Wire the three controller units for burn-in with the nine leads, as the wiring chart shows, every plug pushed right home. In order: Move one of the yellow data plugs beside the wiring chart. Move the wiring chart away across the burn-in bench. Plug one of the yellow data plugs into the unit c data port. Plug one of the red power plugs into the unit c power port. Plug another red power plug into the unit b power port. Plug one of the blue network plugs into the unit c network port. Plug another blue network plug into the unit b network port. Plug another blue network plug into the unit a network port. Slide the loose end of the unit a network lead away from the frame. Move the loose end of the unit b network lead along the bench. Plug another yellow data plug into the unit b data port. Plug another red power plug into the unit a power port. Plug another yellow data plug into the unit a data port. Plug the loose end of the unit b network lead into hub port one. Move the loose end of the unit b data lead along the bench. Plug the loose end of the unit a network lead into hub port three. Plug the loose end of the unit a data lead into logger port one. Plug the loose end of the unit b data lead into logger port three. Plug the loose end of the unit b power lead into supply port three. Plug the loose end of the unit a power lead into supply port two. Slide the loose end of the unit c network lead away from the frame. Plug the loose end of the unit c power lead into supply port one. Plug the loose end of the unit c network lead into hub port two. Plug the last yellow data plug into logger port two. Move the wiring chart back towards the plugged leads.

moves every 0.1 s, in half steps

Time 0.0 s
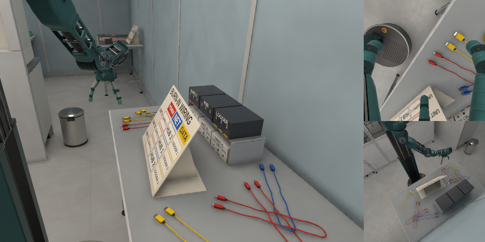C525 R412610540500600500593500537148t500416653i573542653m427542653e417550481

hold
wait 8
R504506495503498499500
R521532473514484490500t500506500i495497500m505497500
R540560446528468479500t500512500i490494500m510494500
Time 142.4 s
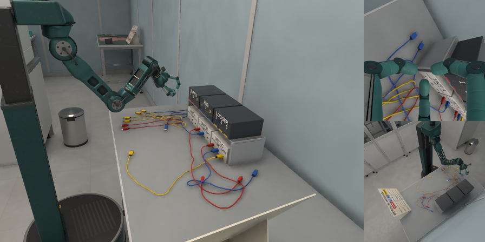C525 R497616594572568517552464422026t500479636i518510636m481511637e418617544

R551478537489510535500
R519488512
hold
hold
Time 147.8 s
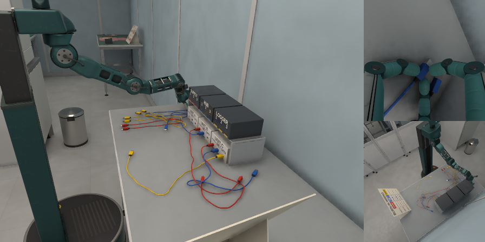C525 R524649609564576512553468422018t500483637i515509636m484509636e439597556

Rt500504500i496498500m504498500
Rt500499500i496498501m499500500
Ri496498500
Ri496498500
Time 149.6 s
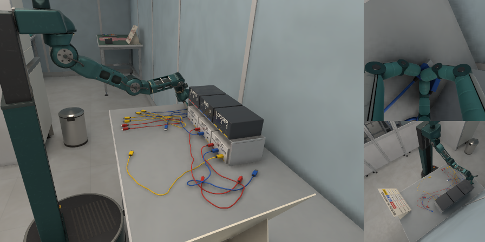C525 R523646610564576513553468422007t500484637i502501633m485509636e439598556

R460456495496494491500t500508494i497498498m511493492
R435468491493490487500t500509493i497498498m511493491
R420478486491488487500t500510493m512492491
R412476471490488484500m513492490
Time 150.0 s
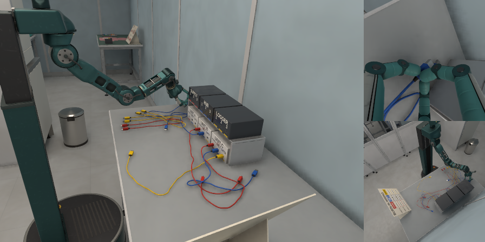C525 R510639607570570514556459428006t500484637i501500632m485509636e429612554

R404478451489486481500t500511492i497498499m513491490
R408480426489484483500m514491489
R420484405490486484500t500512491i497498499m514490488
R446490387491490487500m515490488
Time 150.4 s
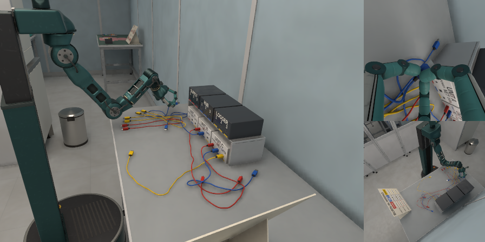C525 R492635591576562518557448437006t500484637i500500631m485509636e414627544

R468496378493492492500m514490487
R495502374496494498500t500512490m514490487
R513508374498498504500i498499500m514489487
R535514379503504511500i499500501m514489487
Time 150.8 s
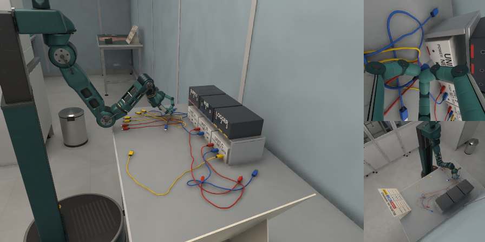C525 R492636565576562519559446440006t500484637i499500631m485509636e409632531

R552522390509510518500m514489487
R563528433513516527500t500510492i503502504m511490490
R565534486516522535500i504503505m510491490
R558530518513516527500i503502504m512490489
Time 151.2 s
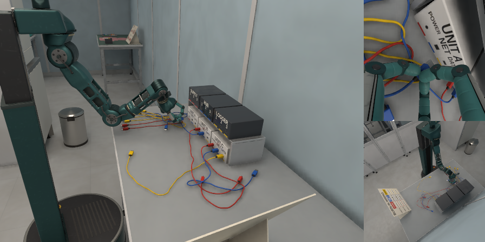C525 R504642555564575518560465428006t500484637i500500632m485509636e420627525

R547526522t500512491i501501503m513489488
R527514514501502503500t500513490i498499501m514488487
R509504505m514488486
Rt500512490i499500502m513488487
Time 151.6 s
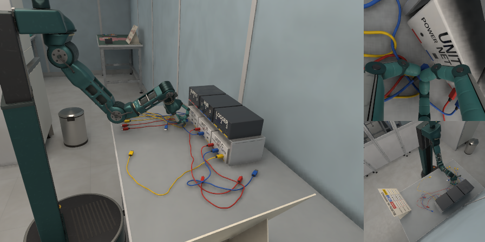C525 R509645557562576518560468427006t500484637i501500633m485509636e425624526

Rt500510492i503502504m511490490
Rm511490490
Rm511490489
Ri502501502m511490489
R499500502m511490490
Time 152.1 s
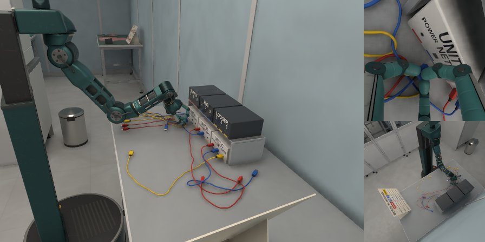C525 R509645557562576518560468427008t500484637i503502635m485509636e425624526

Ri500500501m511490490
Rm511490490
Rm511490490
Rm511490490
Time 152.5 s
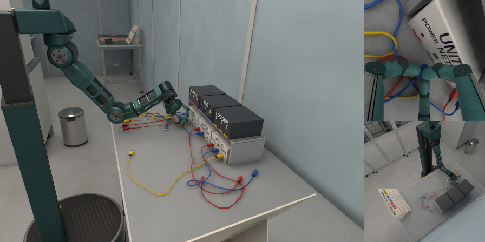C525 R509645557562576518560468427008t500484637i503502635m485509636e425624526

R504498502501498498500m511490490
R512498504503492495500m511490490
R517498506502490492500m511490490
R516498504501492494500m511490490
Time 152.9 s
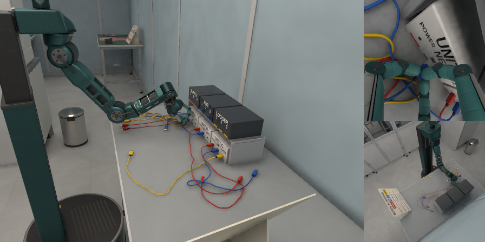C525 R511645558564574522562466429008t500484637i503502635m485509636e425623526

R512498504m511489490
R510498503m511489490
R507500504m511489490
R505500503m511489490
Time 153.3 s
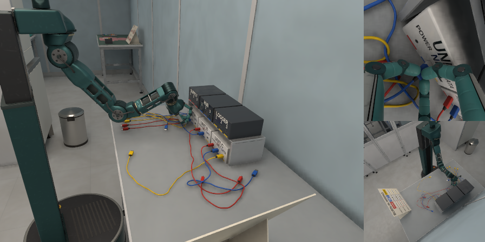C525 R513645559564573522563466430008t500484637i503502635m485509636e427622526

Rm511489490
Rt500511491i498499499m512489489
Rt500512490i496498497m513488487
R504500502t500517486i490494491m519485481
R508500502t499523478i481489480m526481469
R513498505t499524476i481489480m528481466
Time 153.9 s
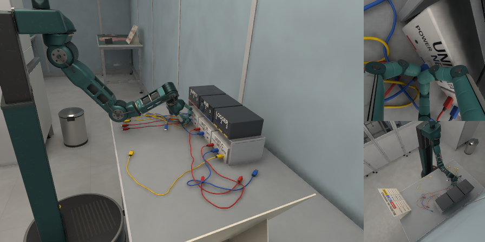C525 R513645559564574522563466430011t500484637i493496625m485509636e427622526

R518496505i488493491m528480466
R520498506t500524478i494497494m528481469
R521496506i499499501m528481470
R525496508t500523478i499499499m528481469
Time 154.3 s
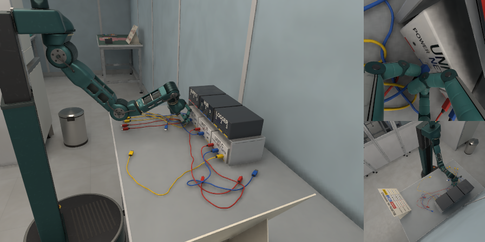C525 R515644559563574522563467430018t500485637i484491618m485509636e429620527

R529496508t500523479i500500501m529483470
R528496507
hold
hold
R516496504
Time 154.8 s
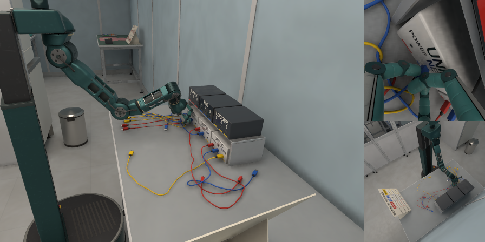C525 R516645560563574522564467430018t500485637i484491618m484509636e430619527

R513498505t500520482i503501502m526485475
R510498503t500517486i506503506m523487480
R508498502t500514489i509505508m519489485
R504500502t500510492i510506509m514492490
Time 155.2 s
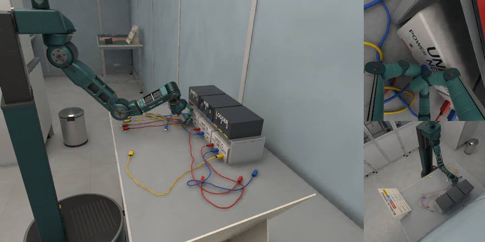C525 R516645560564574522563466430014t500485637i489494623m485509636e430620527

R498500499t500506495i511506509m509495494
R492500498t500504496i510506508m507496496
R487500495t500503498i507504506m504498498
R482500495t500501500i499500500m502499499
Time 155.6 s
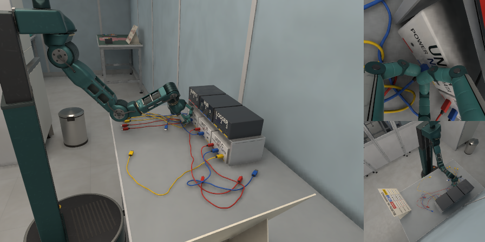C525 R515644559565573523563466430007t500484637i498499630m485509637e428621526

R480500494t500499500i495497495m500500499
R479498494i495497495m499501500
R481494493t500497500i503502500m496502500
R483490494t500493500i518510506m491505500
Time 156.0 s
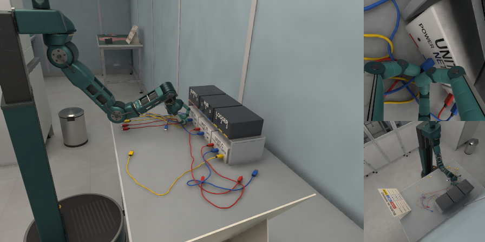C525 R511644558564573522563466430012t500483637i494497626m484509636e425623526

R485488494t500495500i522513508m494504500
R488492496i519511507m497502500
Rt500501500i511506505m501499501
R500500500t500501500i505503503m503498500
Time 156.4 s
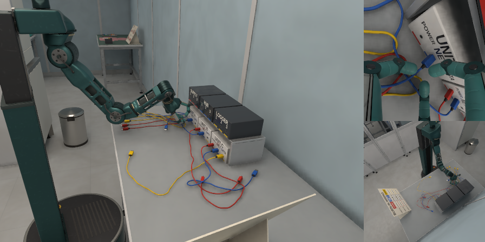C525 R508642557564573522563466430026t500478637i515509635m479512636e424624525

hold
Ri502501501
hold
R486476493505500498500t500499500
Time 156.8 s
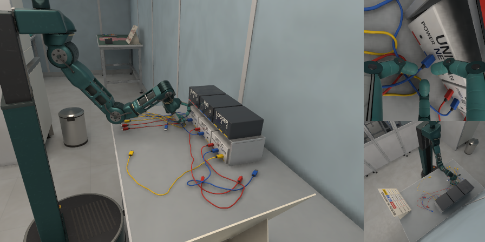C525 R508642557564573523563466430026t500479637i518510636m481511636e424624525

R459432479514500494500
R443396466523500489500
R440382463531498484500
R440382467535496480500
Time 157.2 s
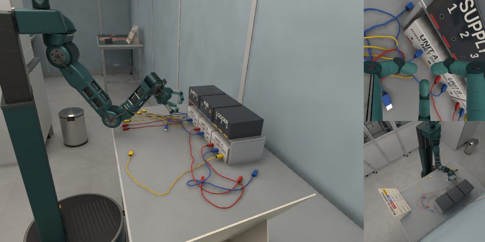C525 R497620551570562535561474425027t500478637i518511637m481511636e421627520

R434386475532496478500
R458410503519504485500
R507444544501520498500
R533474558493524505500
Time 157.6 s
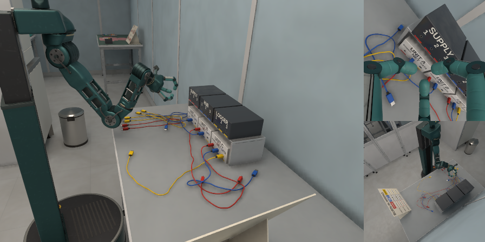C525 R493604554577553535553477418027t500478637i518511637m481511636e422626518

R524492537495516504500
hold
R499498497501500498500
hold
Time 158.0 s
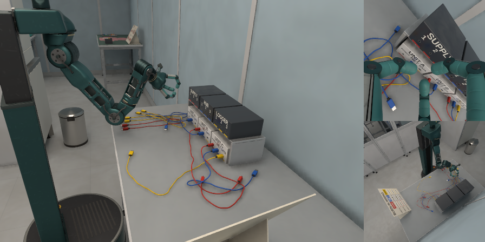C525 R495604557578554531549476416027t500478637i518511637m481511636e424624522

hold
R501498503
R500486500e500486500
R500470500e500472500
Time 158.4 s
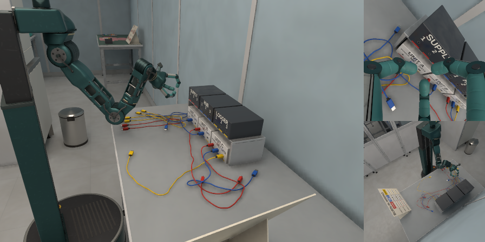C525 R495602557578554531550476416027t500478637i518511637m481511636e424624522

R500456500e502458501
R500448500e506452501
R500448500e504452500
R500452500e503454499
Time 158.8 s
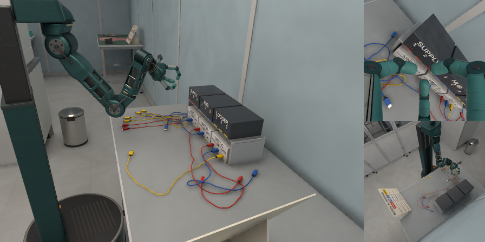C525 R495591557578554531550476417027t500478637i518511637m481511636e425614522

R500456500e500456500
R500456500e500456500
R500456500e500456500
R500458500e500458500
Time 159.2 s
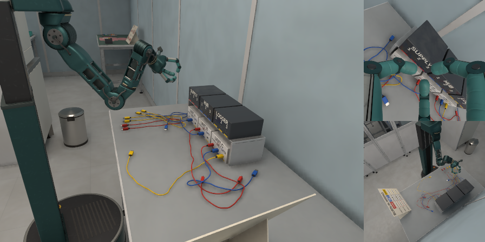C525 R495582557578554531550476417027t500478637i518511637m481511636e426605522

R500458500e500460500
R500460500e498460499
R500466500e493462501
R500480500e488472501
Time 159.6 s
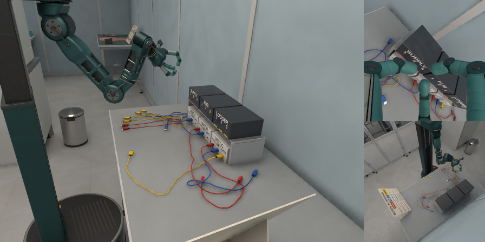C525 R495574557578554531550476416027t500478637i518511637m481511636e425596522

hold
hold
R500498500
hold
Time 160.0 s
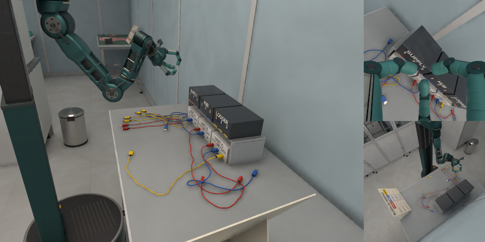C525 R495574557578554531550476416027t500478637i518511637m481511636e424595522

hold
B500500498
B500500492
R500500500 B500500480
R501500498 B500500468
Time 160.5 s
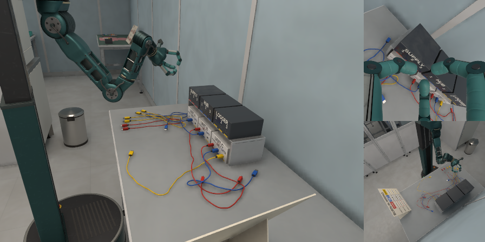C525 R496574554579554529548476415027t500478637i518511637m481511636e424595521

B500500456
B500500446
R499500497 B500500437
B500500431
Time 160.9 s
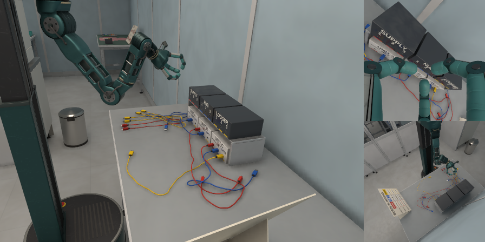C525 R501574532582554517534476409027t500478637i518511637m481511636e425595510

R501500498 B500500425
B500500421
R500498498 B500500419
B500500419
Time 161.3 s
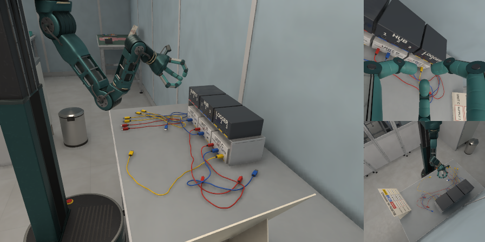C525 R503574499584554498513476404027t500478637i518511637m481511636e424595495

R498500500500502500500 B500500420
B500500423
R500500502 B500500428
B500500436
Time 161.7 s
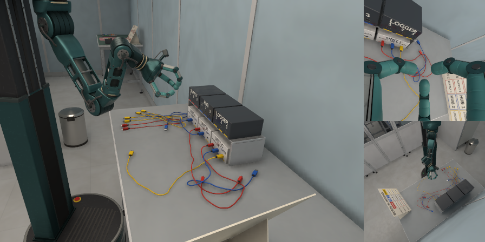C525 R497574467581554479491476403027t500478637i518511637m481511636e419595481

B500500444
B500500454
R500498502 B500500464
B500500476
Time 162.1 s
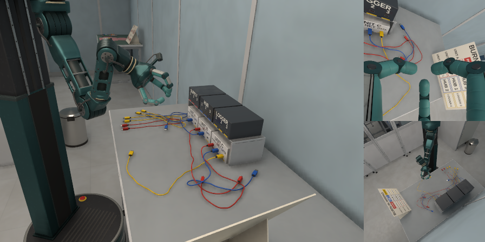C525 R490574448578554468477476405027t500478637i518511637m481511636e415595472

R501500504500498500500 B500500488
B505500497
B516500501
B530500501
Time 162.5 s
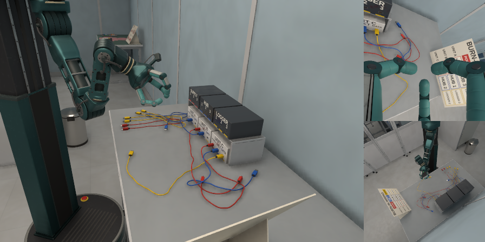C525 R490573445577554467476476406027t500478637i518511637m481511636e416595470

B543500501
B554500501
B561500501
B563500500
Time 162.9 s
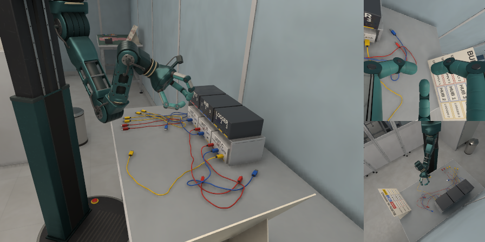C525 R511574440577554467476476406027t500478637i518511637m481511636e437595466

B561500500
B557500500
B549500500
B537500500
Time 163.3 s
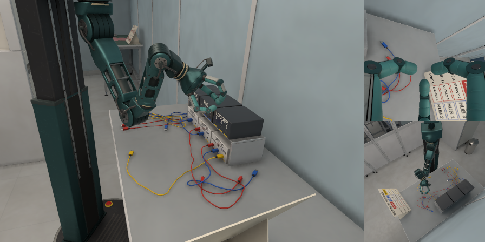C525 R535574434577554467476476406027t500478637i518511637m481511636e460595460

B522500500
B508500501
B501500507
R490494503 B499500518
